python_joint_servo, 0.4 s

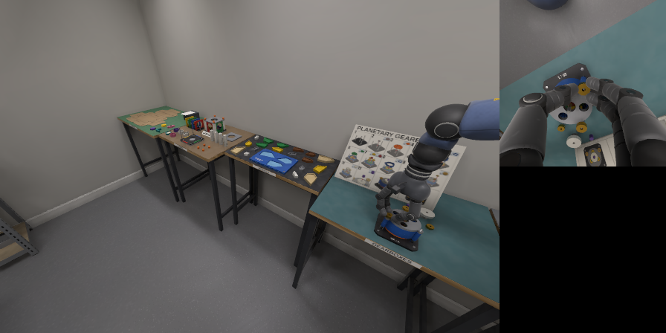R joints -1 115 -11 123 -66 14 114, 490 -622 96, -1 1 -100, 99 17 0, 12, tips 0 -19 176, 15 15 177, -15 16 178. Torso joints 579. Base. Camera 140 -25 614, 82 -15 -56, -18 -98 -1
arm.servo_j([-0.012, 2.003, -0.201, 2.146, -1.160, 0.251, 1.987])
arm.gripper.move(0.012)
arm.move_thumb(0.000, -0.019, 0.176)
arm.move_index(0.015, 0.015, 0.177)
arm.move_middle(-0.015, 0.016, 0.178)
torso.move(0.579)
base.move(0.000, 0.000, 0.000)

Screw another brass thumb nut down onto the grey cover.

arm.servo_j([0.008, 1.954, -0.176, 2.141, -1.223, 0.237, 2.753])
arm.gripper.move(0.000)
arm.move_thumb(0.000, -0.011, 0.173)
arm.move_index(0.015, 0.009, 0.175)
arm.move_middle(-0.015, 0.009, 0.175)
torso.move(0.580)
